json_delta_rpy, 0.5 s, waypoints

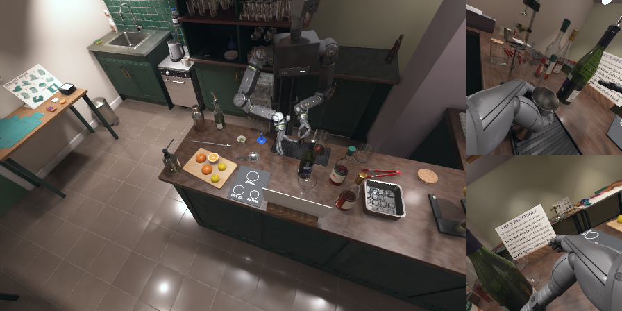R 646 -95 171, 70 62 -36, 67 -74 2, 81, tips 13 -22 96, 18 101 97, 4 102 98, -10 103 95, -24 99 77. L 497 5 95, 69 -57 -45, -61 -79 7, 4, tips 12 -29 103, 20 -48 105, 5 -43 103, -9 -36 47, -18 -36 43. Base. Camera 1430 -316 1141, -61 -8 -79, 0 99 -10

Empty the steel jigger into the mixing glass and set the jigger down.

{"right": {"position": {"x": 0.4, "y": 0.4, "z": -0.1}, "thumb": {"thumb_x": 0.6, "thumb_y": -0.5, "thumb_z": 0.0}, "index": {"index_x": 0.1, "index_y": 0.7, "index_z": -0.3}, "middle": {"middle_x": 0.0, "middle_y": 0.3, "middle_z": -0.5}, "ring": {"ring_x": -0.1, "ring_y": -0.1, "ring_z": 0.1}, "little": {"little_x": 0.2, "little_y": 0.1, "little_z": 0.0}}, "left": {"position": {"x": 0.3, "y": 0.5, "z": 0.1}, "rotation": {"roll": 0.1, "pitch": 0.1, "yaw": 0.0}, "grip": 0.00, "thumb": {"thumb_x": 1.9, "thumb_y": -9.4, "thumb_z": -2.6}, "index": {"index_x": -2.1, "index_y": 7.6, "index_z": -2.7}, "middle": {"middle_x": -0.3, "middle_y": 2.1, "middle_z": -1.0}, "ring": {"ring_x": -0.1, "ring_y": -0.2, "ring_z": -0.3}, "little": {"little_x": 0.5, "little_y": 0.5, "little_z": -0.1}}, "base": {"forward": 0.0, "left": 0.1, "turn_left": 0.0}}
